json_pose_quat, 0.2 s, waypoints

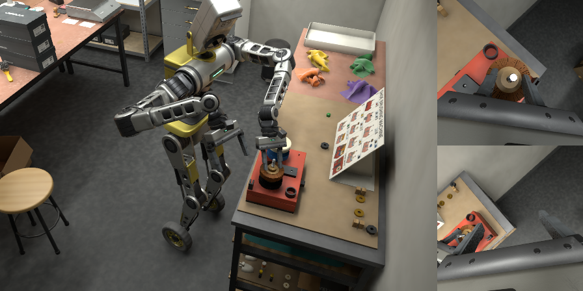R 441 -399 353, 55 -15 -82, -26 -97 0, 110. L 503 -184 183, 42 -39 -82, -69 -73 0, 49. Base. Camera 876 -1186 1232, -39 63 -67, 83 56 3
{"right": {"position": [0.441, -0.399, 0.353], "rotation": [0.039, 0.946, -0.123, 0.298], "gripper": 0.110}, "left": {"position": [0.503, -0.184, 0.183], "rotation": [0.111, 0.886, -0.353, 0.279], "gripper": 0.049}, "base": [0.000, 0.000, 0.000]}

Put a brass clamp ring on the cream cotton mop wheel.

{"left": {"position": [0.502, -0.183, 0.186]}}
